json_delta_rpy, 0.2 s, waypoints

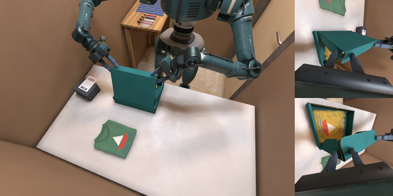R 480 -214 268, 1 66 -75, -38 70 61, 41. L 439 23 267, 22 -63 -75, -15 -78 61, 40. Base. Camera 835 209 832, -42 -26 -87, -47 88 -4

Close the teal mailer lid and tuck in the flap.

{"right": {"position": {"x": -16.8, "y": 2.1, "z": -8.8}, "rotation": {"roll": -2.1, "pitch": -4.9, "yaw": 4.9}, "grip": 0.33}, "left": {"position": {"x": -15.4, "y": -6.0, "z": -9.8}, "rotation": {"roll": 3.9, "pitch": -4.0, "yaw": -4.6}, "grip": 0.33}, "base": {"forward": 0.0, "left": 0.2, "turn_left": 0.0}}
